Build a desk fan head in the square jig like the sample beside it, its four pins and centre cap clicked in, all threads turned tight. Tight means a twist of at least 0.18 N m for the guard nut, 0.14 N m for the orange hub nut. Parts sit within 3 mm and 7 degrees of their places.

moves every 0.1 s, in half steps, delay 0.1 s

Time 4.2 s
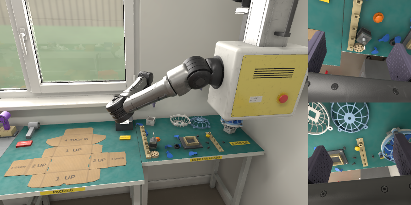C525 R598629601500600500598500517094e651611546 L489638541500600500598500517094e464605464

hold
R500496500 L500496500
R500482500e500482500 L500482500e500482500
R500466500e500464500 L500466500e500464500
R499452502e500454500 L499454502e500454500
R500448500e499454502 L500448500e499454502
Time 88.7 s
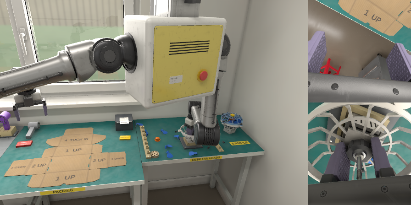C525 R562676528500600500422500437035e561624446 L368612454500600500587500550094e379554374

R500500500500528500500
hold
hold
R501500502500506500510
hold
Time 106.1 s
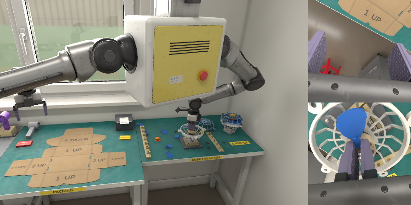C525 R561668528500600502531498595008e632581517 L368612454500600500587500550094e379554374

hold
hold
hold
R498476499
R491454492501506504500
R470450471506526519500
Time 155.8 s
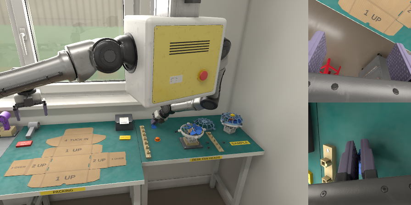C525 R501689580441576527578547542008e581613521 L368612454500600500587500550094e379554374

R523432480490512495500
R538416466483520493500
R549408456480526489500
R556410452478530488500
R566424442474538485500
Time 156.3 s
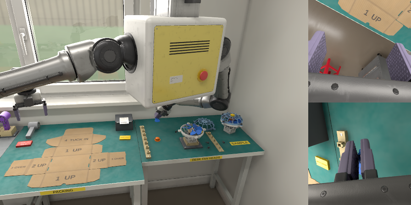C525 R509671574449582525586545524008e596611515 L368612454500600500587500550094e379554374

R577444431471546481500
R586472420473552479500
R592490416474558476500
R595500415476560476500e544494439
R595504415480560475500e542492437
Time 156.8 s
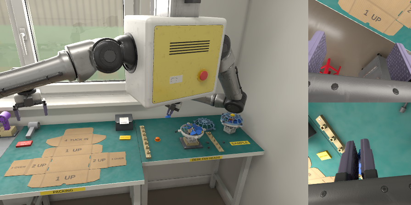C525 R530657555475595521592530474008e611609503 L368612454500600500587500550094e379554374

R595504415486562473500
R594504415489562472500
R587504422492556475500
R574506434496548478500
R547518456497530484500
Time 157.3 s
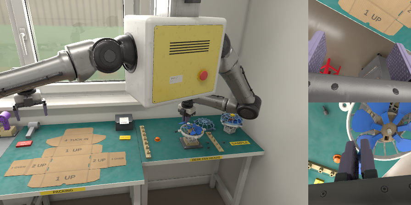C525 R555658533508599514567505426008e621607483 L368612454500600500587500550094e379554374

R519528480500512492500e501500483
R503522495499504498500
hold
hold
R499500498
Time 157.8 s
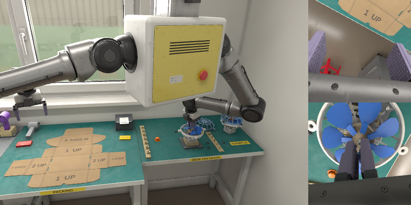C525 R562662527517598511555500417008e622607477 L368612454500600500587500550094e379554374

hold
R500508500504500501500
R502516499507502502500
R501518498
R500516500
hold
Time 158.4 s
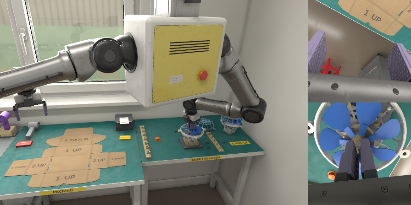C525 R562665526516598514555503416008e622607476 L368612454500600500587500550094e379554374

hold
R500500500
hold
R500500500502500499507
hold
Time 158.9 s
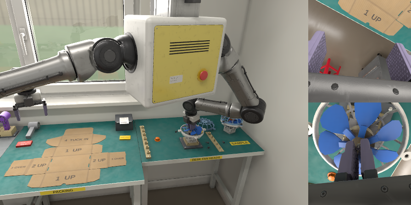C525 R562666527516598514555503416008e621607475 L368612454500600500587500550094e379554374

hold
hold
hold
hold
R498480501498496501500
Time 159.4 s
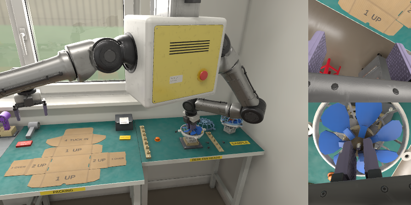C525 R562666527516598515555504416015e621607475 L368612454500600500587500550094e379554374

R492464500496486499525
R478472504493458496500
R462488507488430493500e503490572
R454498508485416492500e496490583
R454500508483414493500e488492579
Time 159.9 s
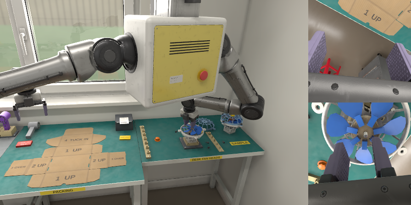C525 R557660527514598514577498437040e623606484 L368612454500600500587500550094e379554374

R456500505484414494500e484494572
R454500506486412494500e478496567
R454500506486412494500e475496564
R454500506486414496500
R454500506487414498500
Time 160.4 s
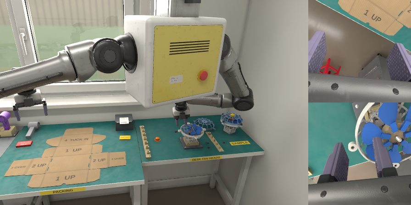C525 R544660529511599510598487515040e618604504 L368612454500600500587500550094e379554374

R454500506489412497500
R454500508489412497500
R454500508489412497500
R454502506491412498500
R454506506492412500500
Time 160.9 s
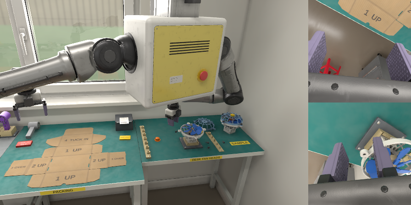C525 R532661531507600507554491584040e609603518 L368612454500600500587500550094e379554374

R454516506492412500500
R454526506492412500500
R456540505494412500500
R456552505494412502500
R458558506494418502500
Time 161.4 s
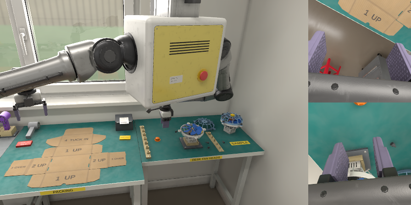C525 R519667532503600503474497596040e597602528 L368612454500600500587500550094e379554374

R462558505496426501500
R471544502497444503500
R482528501499466502500
R492514502500484500500
hold
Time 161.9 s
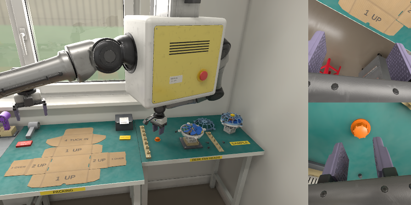C525 R510680533500600501425500566040e586604532 L368612454500600500587500550094e379554374

hold
hold
hold
R500518500
R500538500
R499546498
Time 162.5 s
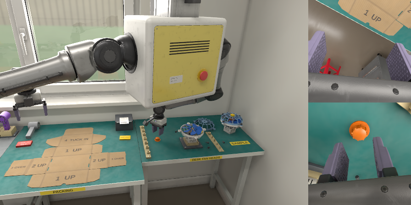C525 R510682534500600501423500564040e585605531 L368612454500600500587500550094e379554374

R500544500500502500500
R500536500
R500526500
R502514499
R500504500
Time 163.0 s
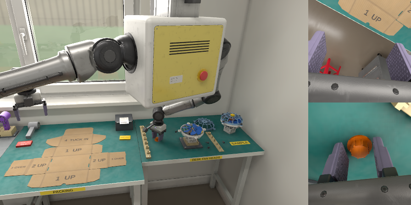C525 R510692534500600501424500565040e582608528 L368612454500600500587500550094e379554374

hold
R500498500500500500478
hold
R500500500
hold
hold
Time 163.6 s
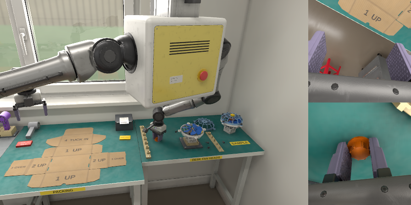C525 R510693534501600501424500565027e582608528 L368612454500600500587500550094e379554374

hold
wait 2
R502478499500498500500
R506454500500492500500
R525432501500476500500
R543416497498458501500
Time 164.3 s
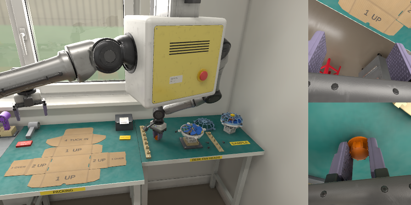C525 R510688533500600501422500563026e584606530 L368612454500600500587500550094e379554374

R558406493498444501500
R567404492499434498500
R577418491499422498500
R585438491498414499500
R589464490498410499500
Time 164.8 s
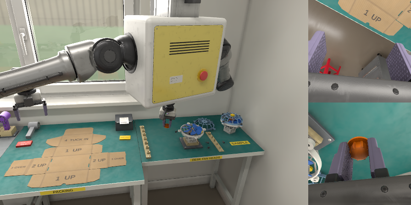C525 R526664532500600501401500513026e602589539 L368612454500600500587500550094e379554374

R591486489500408500500
R591498489500408500500
R589500490500410500500
R583500492500416500500
R575502492500424500500
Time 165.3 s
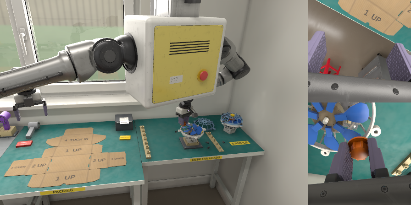C525 R551659529500600500425500433026e620571538 L368612454500600500587500550094e379554374

R552508493498444499500
R529512498499468498500
R510510499500486500500
hold
hold
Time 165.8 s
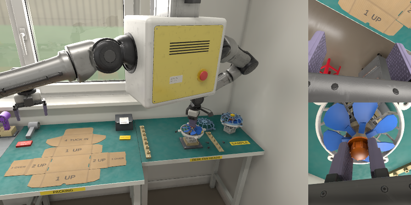C525 R563661527500600500461500408026e627564535 L368612454500600500587500550094e379554374

hold
R500506500
R498514501501500502500
R498516501
R500514500
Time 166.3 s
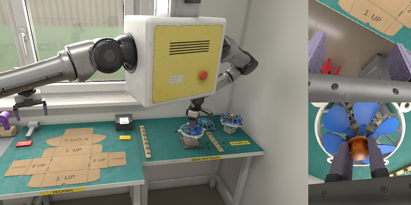C525 R563662527499600500461500408026e626565535 L368612454500600500587500550094e379554374

hold
hold
R500502500500526500500
R500502500500554500500
R500502500500582500500
